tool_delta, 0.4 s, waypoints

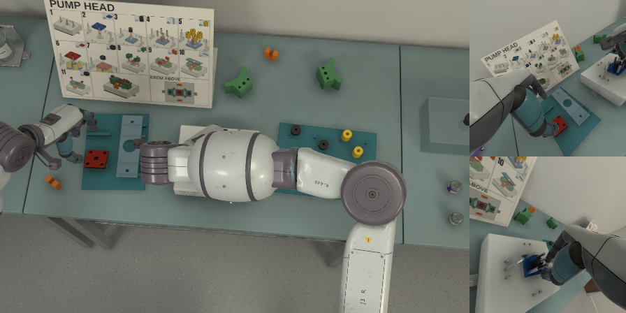R -25 1321 436, 27 96 -9, 68 -12 72, 6, tips 22 39 153, 24 77 155, 9 55 93. L -355 1277 464, 20 98 -6, -32 0 -95, 43, tips 21 -15 153, 21 -101 154, 8 -55 93. Base. Camera 1437, 1 95 32, 100 -1 0

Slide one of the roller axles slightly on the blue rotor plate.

R500500500500500500494t499507500i501491500m500500500 L500500499500499499499t500500500i500500500m500500500 B500500500
